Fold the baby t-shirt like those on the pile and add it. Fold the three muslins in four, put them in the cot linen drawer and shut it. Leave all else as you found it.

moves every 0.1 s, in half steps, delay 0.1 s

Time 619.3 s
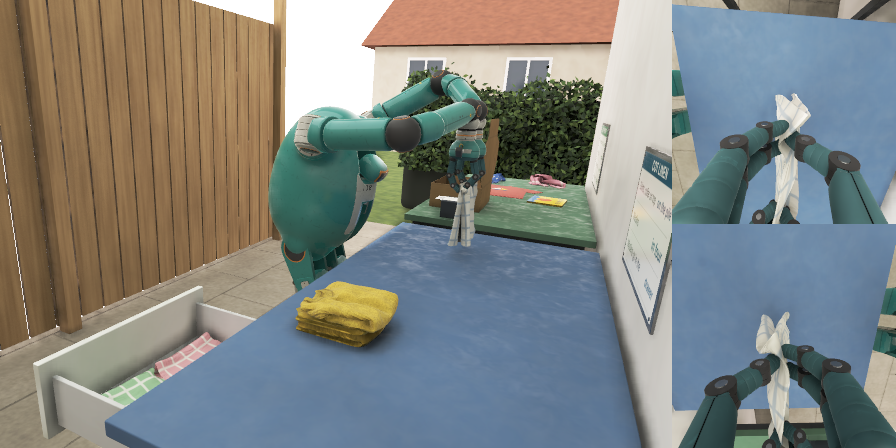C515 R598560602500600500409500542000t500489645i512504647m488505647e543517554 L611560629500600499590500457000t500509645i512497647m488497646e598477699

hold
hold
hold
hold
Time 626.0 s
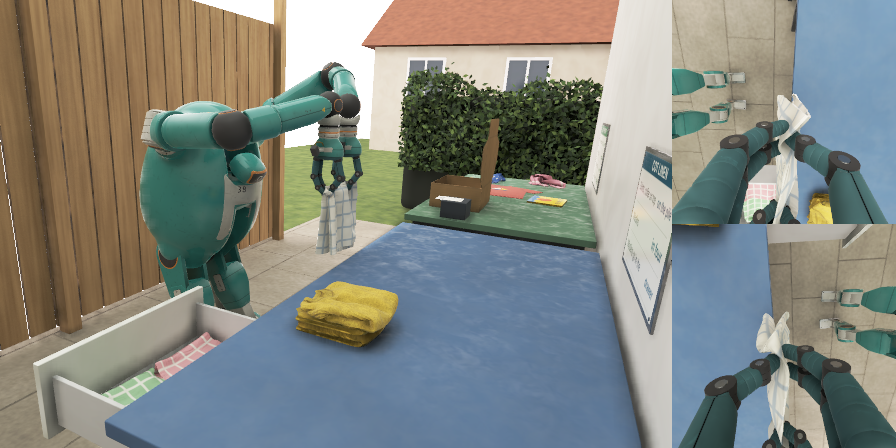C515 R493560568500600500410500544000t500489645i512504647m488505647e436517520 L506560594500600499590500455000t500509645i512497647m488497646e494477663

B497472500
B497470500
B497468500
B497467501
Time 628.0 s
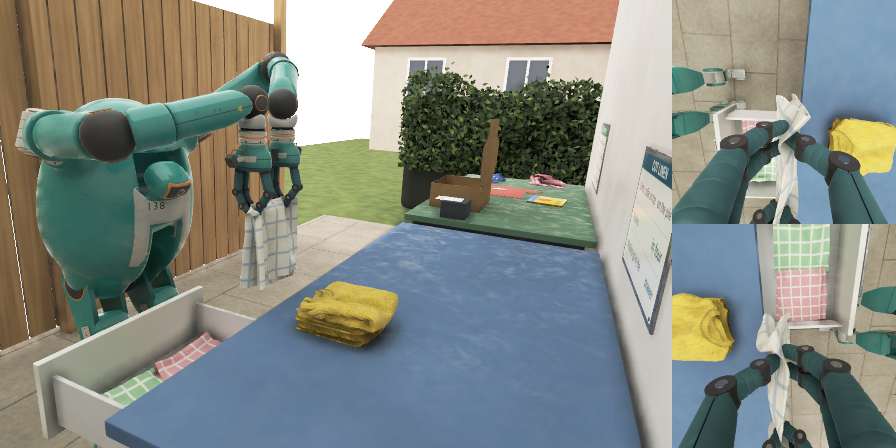C515 R452560501500600500410500543000t500489645i512504647m488505647e395517452 L464560527500600500590500456000t500509645i512497647m488497646e452477595

B497468500
B497469501
B497470501
B497472500
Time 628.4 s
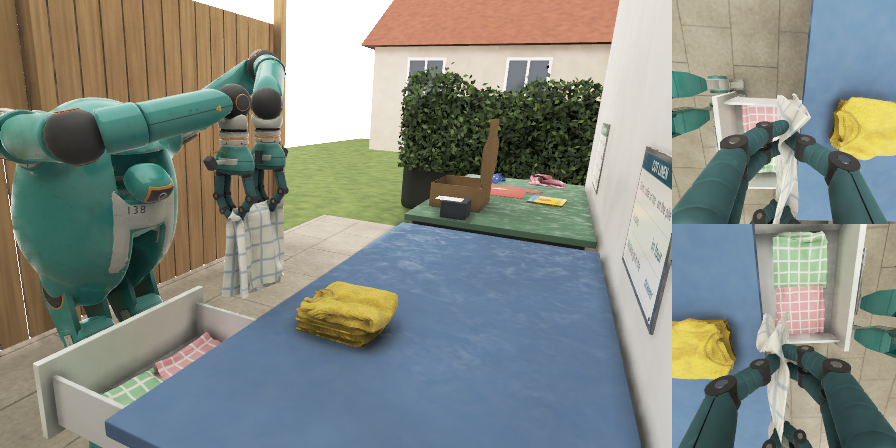C515 R445560490500600500410500543000t500489645i512504647m488505647e390517443 L458560516500600500590500456000t500509645i512497647m488497646e446477586

B497474500
B498477500
B498479501
B498481500
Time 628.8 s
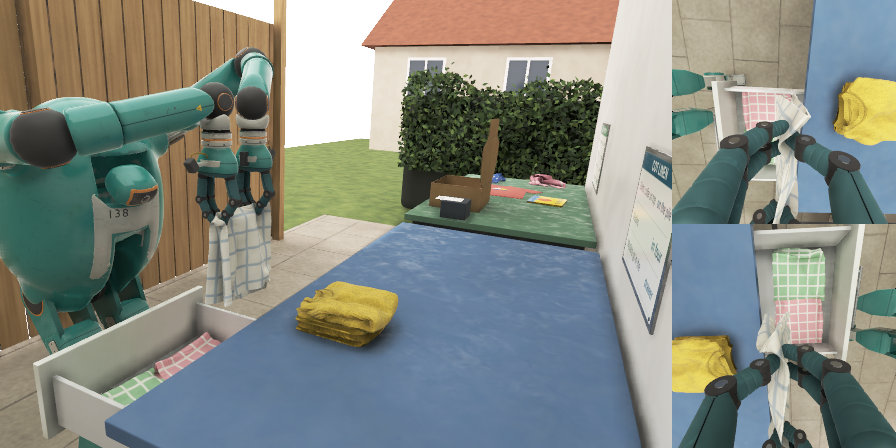C515 R439560480500600500410500543000t500489645i512504647m488505647e384517433 L452560506500600500590500456000t500509645i512497647m488497646e440477577

B498484500
B499486500
B499489500
B499491500
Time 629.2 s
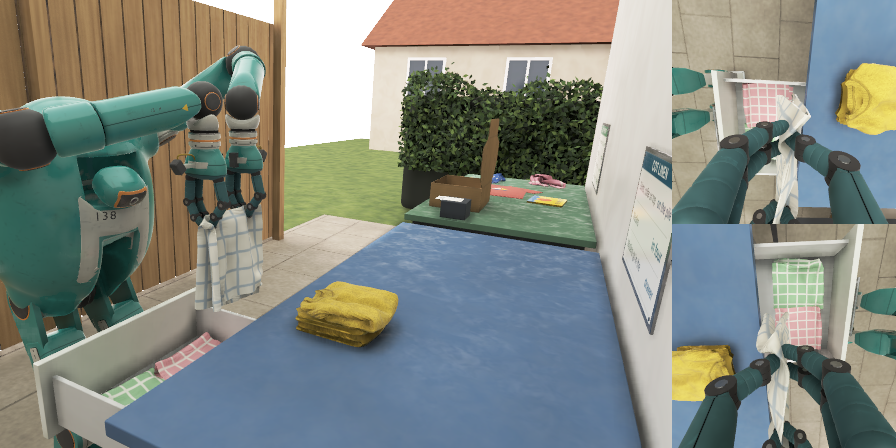C515 R435560474500600500410500543000t500489645i512504647m488505647e380517427 L448560500500600500590500456000t500509645i512497647m488497646e436477570

B500494500
B500497500
hold
hold
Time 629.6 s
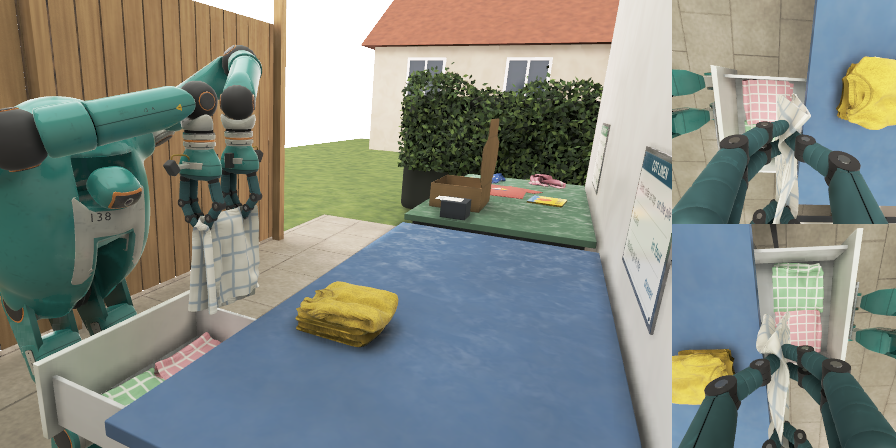C515 R434560471500600500410500543000t500489645i512504647m488505647e378517424 L447560498500600500590500456000t500509645i512497647m488497646e435477568

hold
hold
R500500500500500500500 L500500500
R500500500 L500500500 E500508
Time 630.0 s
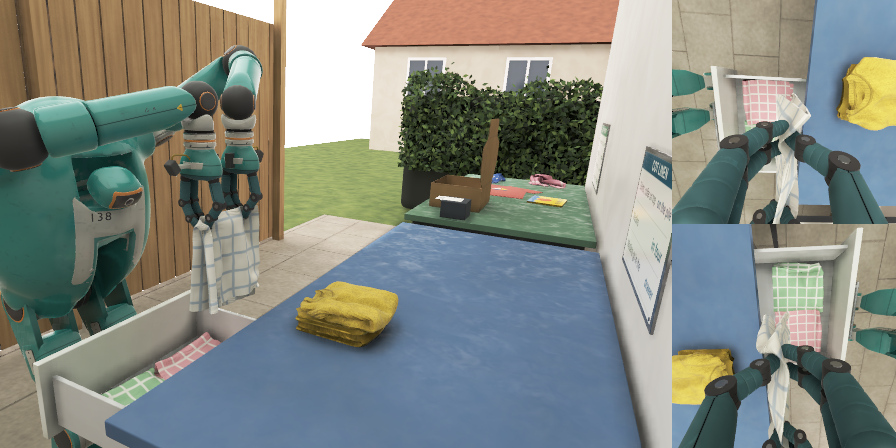C515 R434560472500600500410500543000t500489645i512504647m488505647e378517424 L447560498500600500590500456000t500509645i512497647m488497646e435477568

E500527
E500549
E500557
E500545
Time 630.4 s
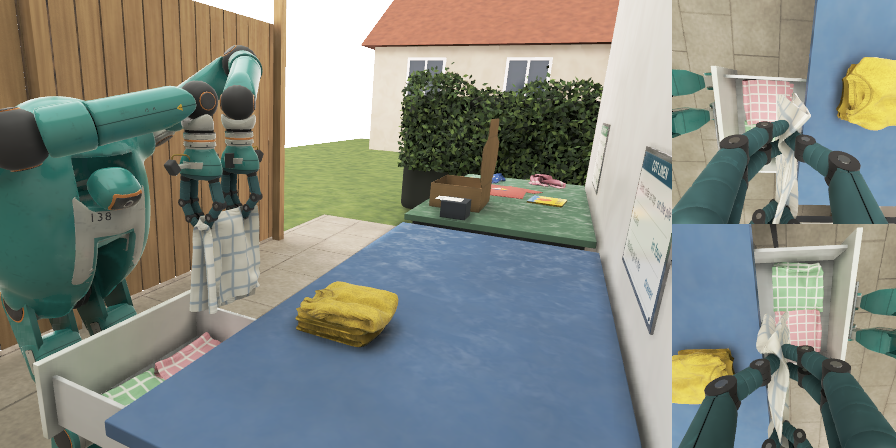C515 R434560472500600500410500543000t500489645i512504647m488505647e379517424 L447560498500600500590500457000t500509645i512497647m488497646e435477568

hold
hold
hold
hold
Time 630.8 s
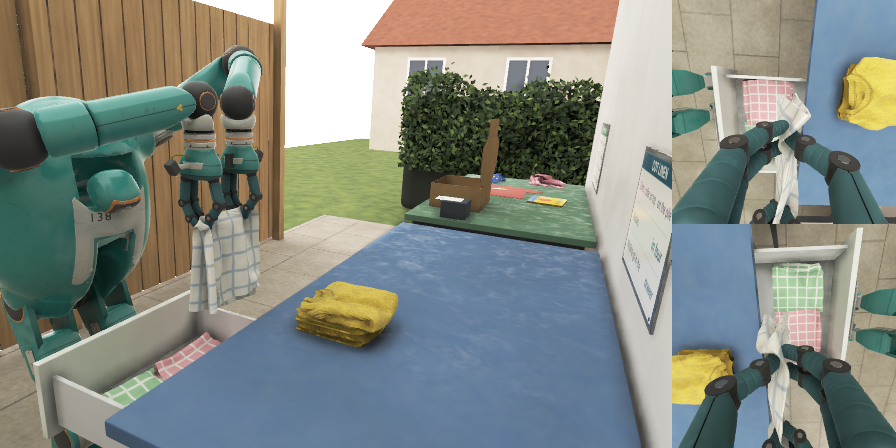C515 R434560472500600500410500543000t500489645i512504647m488505647e378517424 L447560498500600500590500456000t500509645i512497647m488497646e435477568

hold
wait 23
R500510500499500498500 L501510502499500498500
R501524502497500495500 L502522504497500495500
R502538504497502493500 L503536505497502493500
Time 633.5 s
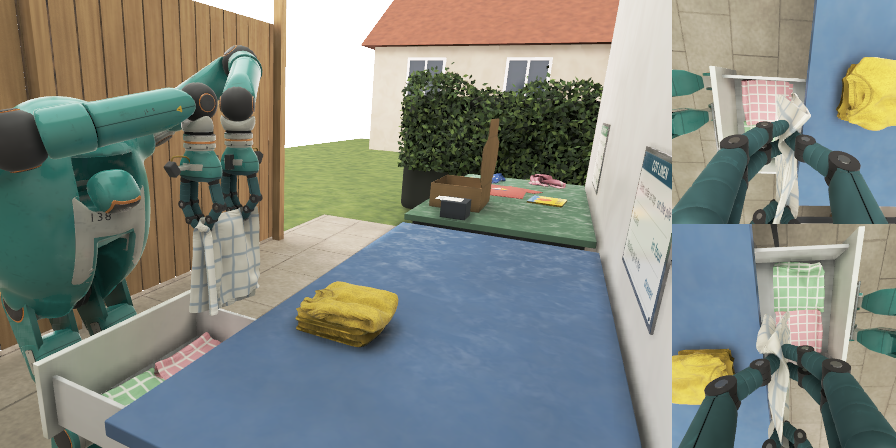C515 R434563472502600499410502543000t500489645i512504647m488505647e378519424 L447563498501600499590498457000t500509645i512497647m488497646e435478568

R503546505496502491500 L503544507496502491500
R503550505495502489500 L503550507495500489500
R500552504495500489500 L503550505495500489500
R500550504495500489500 L503550505495502489500
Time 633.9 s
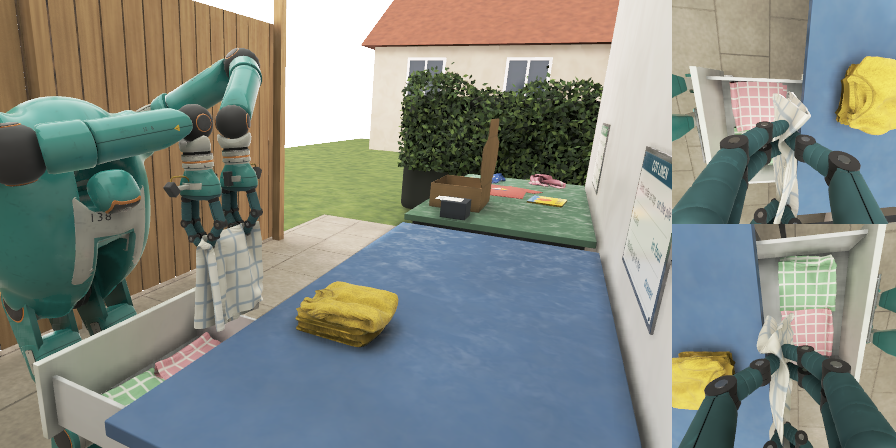C515 R435573473509599496411510544000t500489645i512504647m488505647e377524423 L447573499509599495589490456000t500509645i512497647m488497646e436479568

R501550502496502491500 L502548504495502489500
R504550498496502491500 L504548500495500489500
R505550497493500490500 L506548499495500489500e498508477
R509550496493500490500 L510548497495500489500e499510474
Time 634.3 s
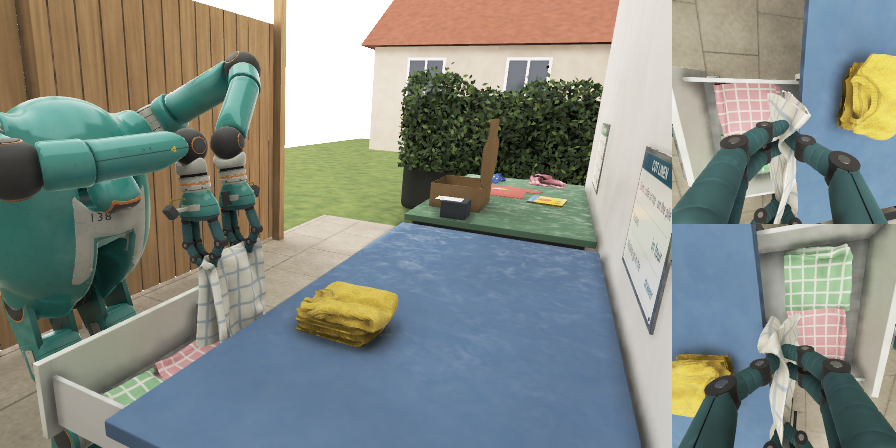C515 R435584473516598492412518544000t500489645i512504647m488505647e377530422 L448584499517598492588481456000t500509645i512497647m488497646e436481564

R513550494495500489500 L512548497495500489500e500514473
R514552491495500489500 L515550495496500491500e502520472
R515546490495500489500 L518546491495500489500e503524474
R519546489495500489500 L520546490495500489500e510536480
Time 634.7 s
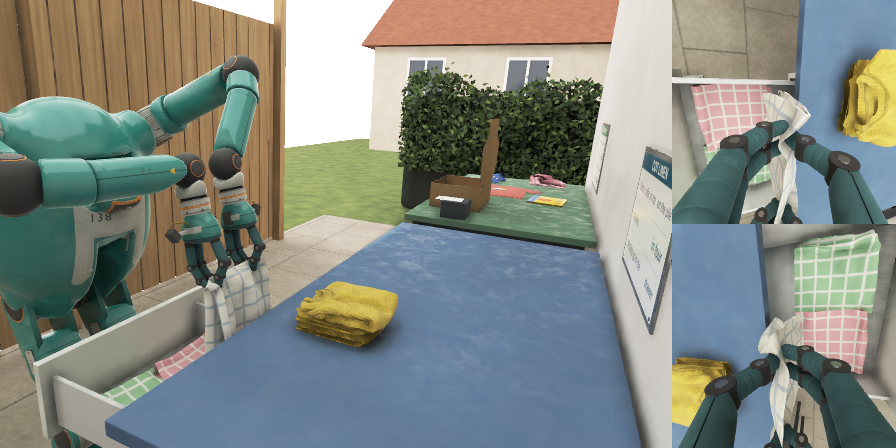C515 R438594472523597488414526543000t500489645i512504647m488505647e376534422 L451593498523597488586474457000t500509645i512497647m488497646e436484560

R519548489495500489500 L518548491496500491500e516542488
R517538490496500491500 L518538491496500491500e512534492
R511528490497500495500 L514526493497500493500e505522491
R506512495498500496500 L507512497
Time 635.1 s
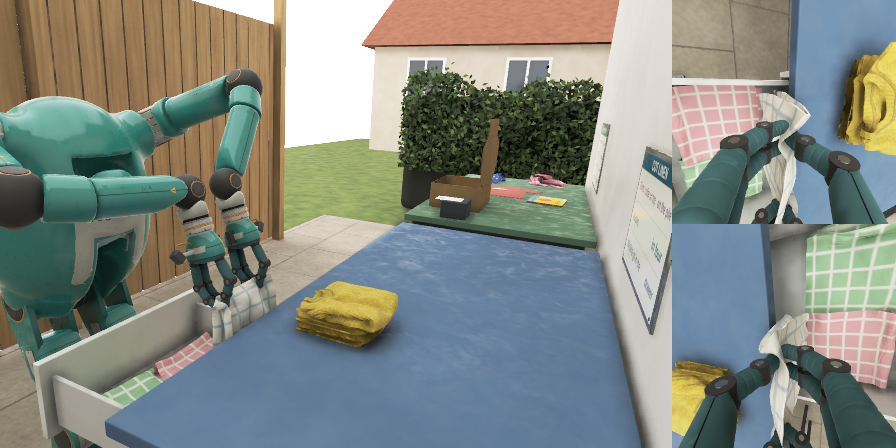C515 R442603470530594485416534542000t500489645i512504647m488505647e375539423 L455602496530594485584466458000t500509645i512497647m488497646e439493556

R501506497
hold
hold
hold
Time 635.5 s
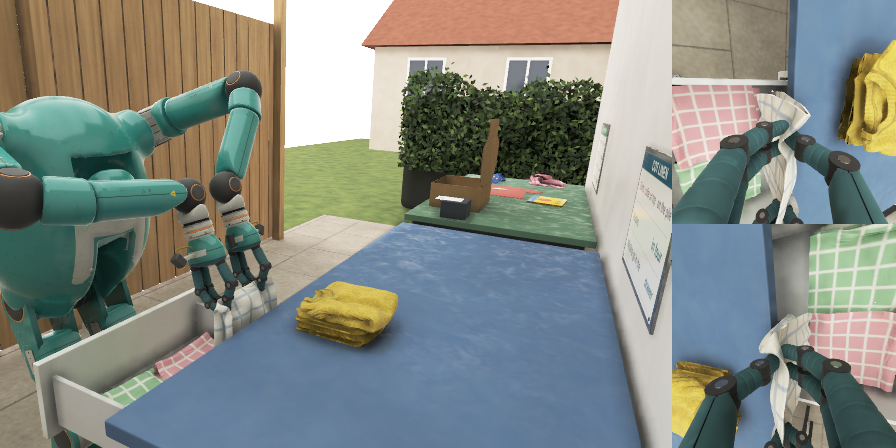C515 R442604470531594485416534542000t500489645i512504647m488505647e375540423 L455603496530594485584466458000t500509645i512497647m488497646e439493556

hold
hold
hold
hold
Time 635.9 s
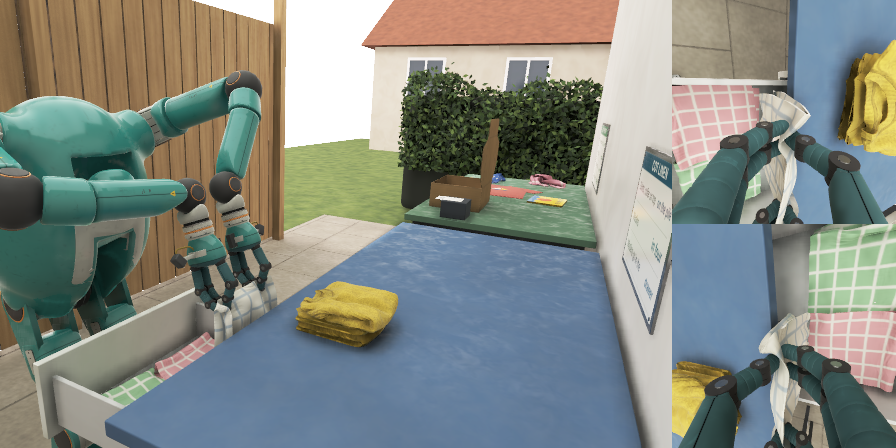C515 R442604470531594485416534542000t500489645i512504647m488505647e375540423 L455603496530594485584466458000t500509645i512497647m488497646e439493556

hold
hold
hold
hold
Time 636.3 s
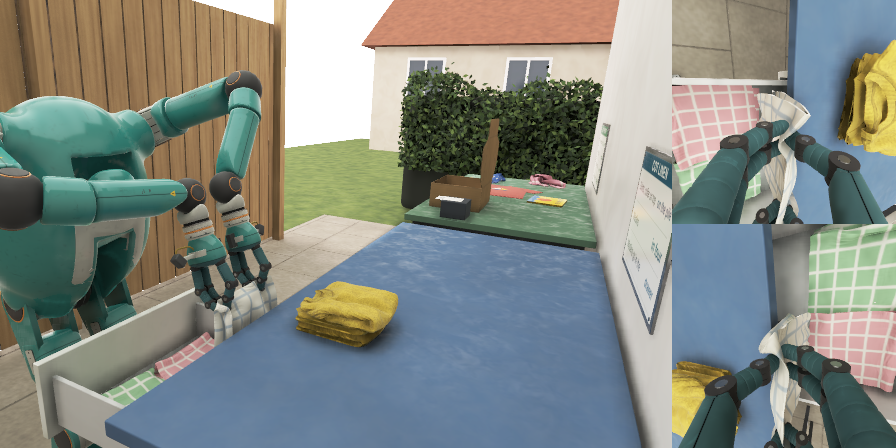C515 R442604470531594485416534542000t500489645i512504647m488505647e375540423 L455603496530594485584466458000t500509645i512497647m488497646e439493556

hold
hold
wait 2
R494504501 L495502503
R487508504501500502500 L488506508
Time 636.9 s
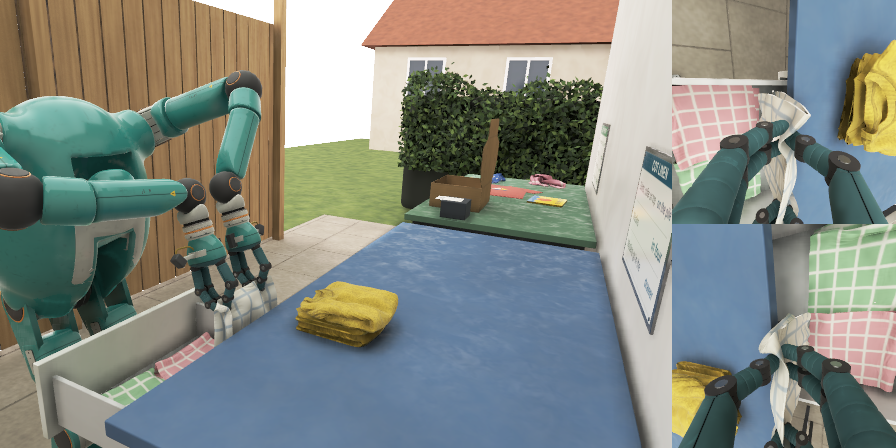C515 R442604470531594485416534542000t500489645i512504647m488505647e375540423 L455604496530594485584466458000t500509645i512497647m488497646e439493556

R480514510502500504500 L481512511502498504500
R475516512503502505500 L477518513503498505500
R473522513501502506500 L474522515503500505500
R473526513503500505500 L474524515503500505500
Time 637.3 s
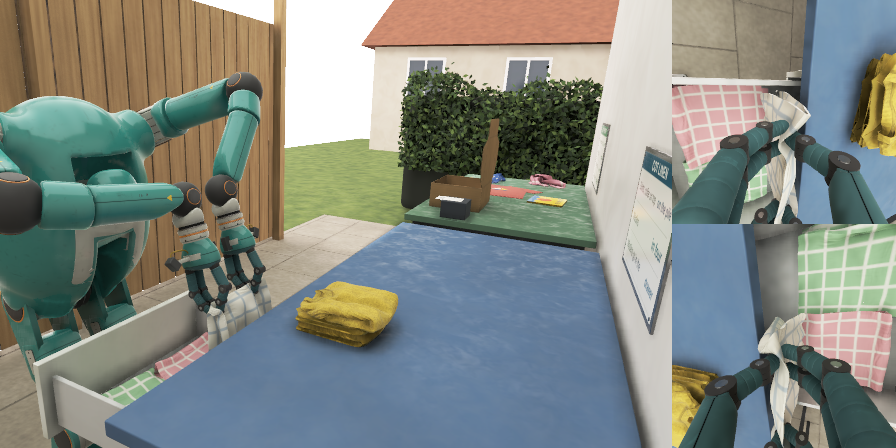C515 R438607472528595486415531543000t500489645i512504647m488505647e375542423 L451606498528595486585469458000t500509645i512497647m488497646e439494556

R470528512503500507500 L472528516503500507500
R470528512503500507500 L471530514503500507500
R469530515503500507500 L470532517503500507500e502514490
R468534516503500507500 L467534518504500509500
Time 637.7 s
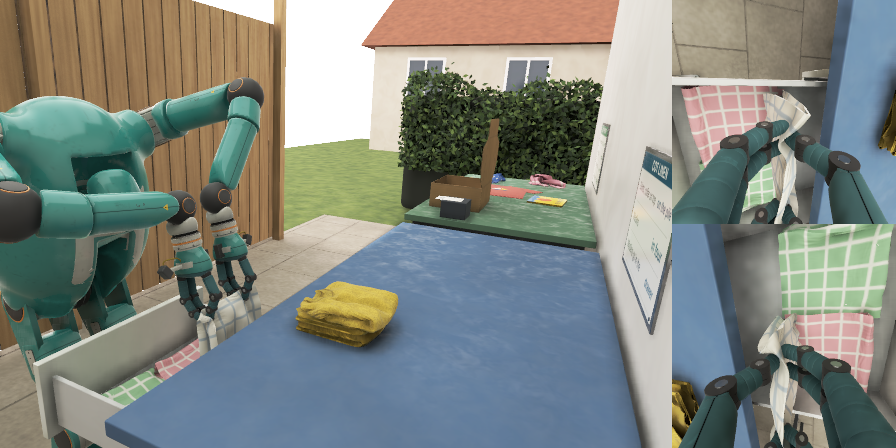C515 R431613475523597489414526543000t500489645i512504647m488505647e373545423 L444612501523597488586474457000t500509645i512497647m488497646e440498555

R465536515503500507500 L467534518504500509500
R466534516503500507500 L467534518503500507500
R464536517504500509500 L465538519503500507500
R464538517504500509500 L463540520503500507500
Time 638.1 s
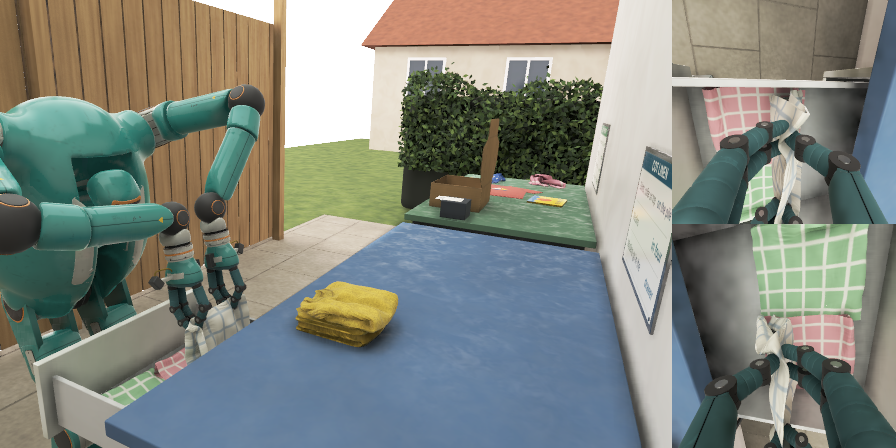C515 R423621480517598492412519544000t500489645i512504647m488505647e372551423 L436621506517598491588481456000t500509645i512497647m488497646e441504553

R464540517503500507500 L465538519503498507500e501526488
R464538517503500507500 L467538518506500508500
R465538515504500509500 L467538518506500508500
R467538514503500507500 L467538518503500507500
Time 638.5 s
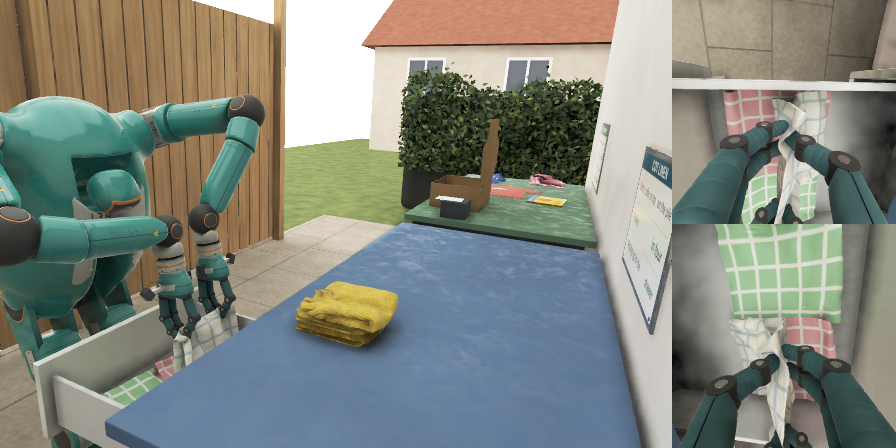C515 R416629483512599494411514544000t500489645i512504647m488505647e370556424 L429628509512599494589487455000t500509645i512497647m488497646e442508551

R469536515503500507500 L470536517503500507500e508542507
R471534514503500507500 L472536516503500507500e511548514
R475534512504500509500 L476534514503498507500e507542510
R478532509504500509500 L479532512503500507500
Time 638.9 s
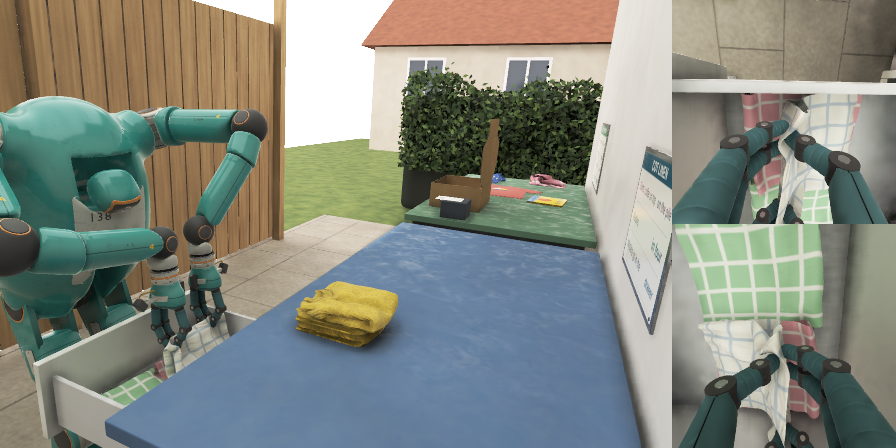C515 R409637486507600497411507545000t500489645i512504647m488505647e368560425 L422636512506600497589493455000t500509645i512497647m488497646e443517552

R481528507503500507500 L485528510503500507500
R484526508503500507500 L486526509503500507500
R490520503501500506500 L490518507503500505500
R494514501500500504500 L494514505502500504500
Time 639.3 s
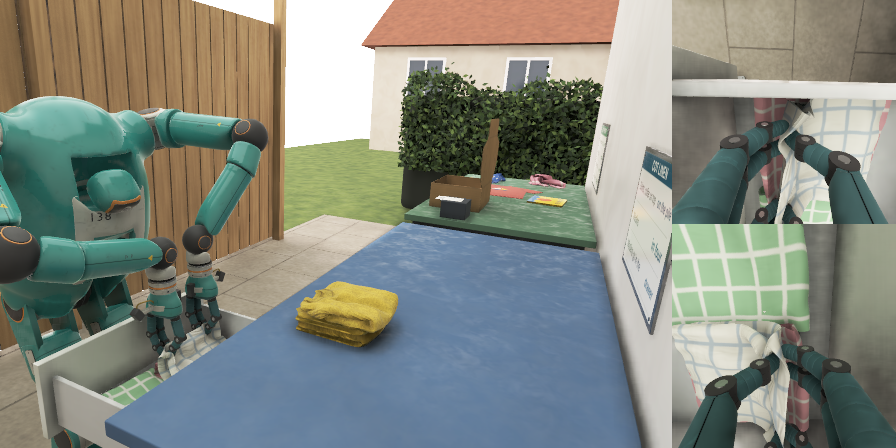C515 R405642488501600500411501545000t500489645i512504647m488505647e367564427 L418642514501600499589498455000t500509645i512497647m488497646e443523552

R496506500501500502500
hold
hold
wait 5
R498500501504500509500 L501500502506498508500
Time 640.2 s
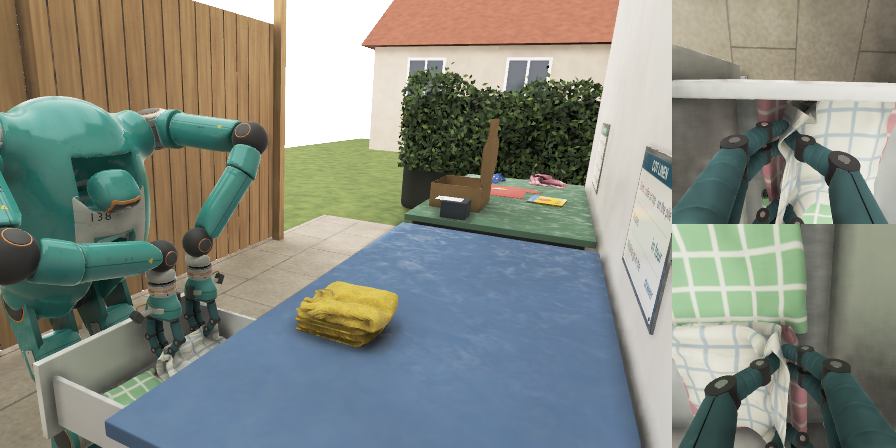C515 R405643489500600500410500545000t500489645i512504647m488505647e367565427 L418643514500600499589500455000t500509645i512497647m488497646e443525552

R496500502509500518500 L500500504510498517500
R496500502510500522500 L497500504512500521500
R496500502510500520500 L497502504510500520500
R497500499506500513500 L499500503506500513500
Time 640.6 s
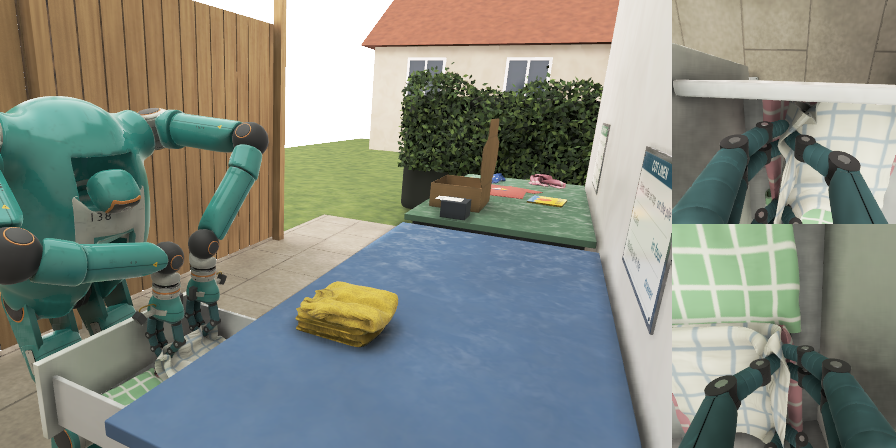C515 R404643489490599505411489544000t500489645i512504647m488505647e368565428 L417643515490599505589511456000t500509645i512497647m488497646e444525553

hold
hold
hold
R499500498501500502500 L499500503501500502500i500520489m500516491
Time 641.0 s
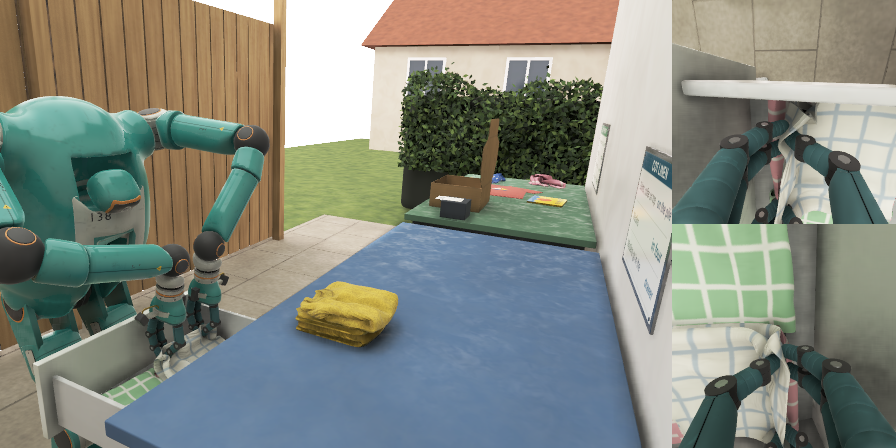C515 R403643489484598508412483544000t500489645i512504647m488505647e368565428 L416643515484598508588517456000t500509645i512497647m488497646e444527554

R497500499502500504500t500517491i500490494m500488493 L497500504502500504500t500485492i500511493m500508495
R496500500502500504500t500502497i500505498m500504498 L499500503502500504500t500501498i500495498m500493499
R497500499502500504500t500491500i500516500m500515499 L499500503502500504500t500512501i500483500m500483501
R497500499503500505500t500488501i500517501m500516500 L497500504504498505500t500515501i500481500m500482501
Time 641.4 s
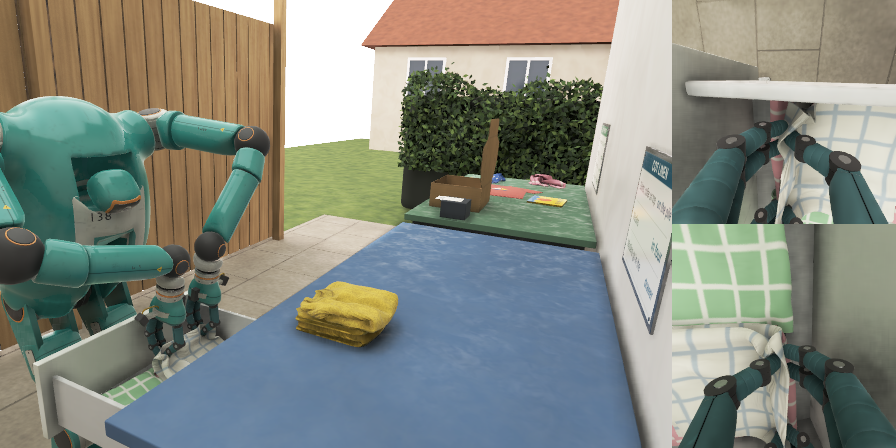C515 R402644490482598509412480543003t500488644i512509645m488509646e368565429 L416643516482598509587520456001t500511644i512493646m488492645e444528555

R498500501t500488502i500514501m500514501 L496500502503498505500m500486502
R497500504502500504500t500495501i500506501m500506501 L497500499502500504500t500506500i500493500m500494500
R497498504502500504500i500501500 L498500501502500504500t500501500i500498500
L496500502
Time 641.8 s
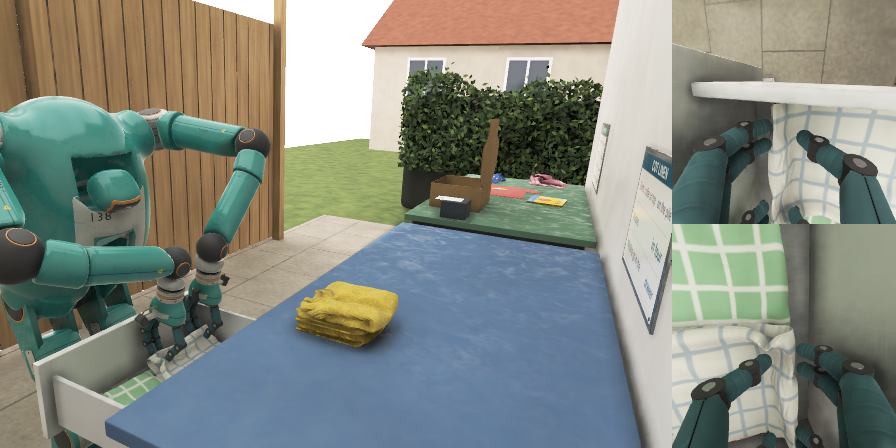C515 R402643490479597511413476543027t500478646i512522647m488521647e368565429 L415643516479597511587524457027t500523645i512479646m488479646e445529556

R498498501 L496498502
R498490501 L497490499
R500478500 L500478500499500498500
R502462499498500496500 L502462499498500496500
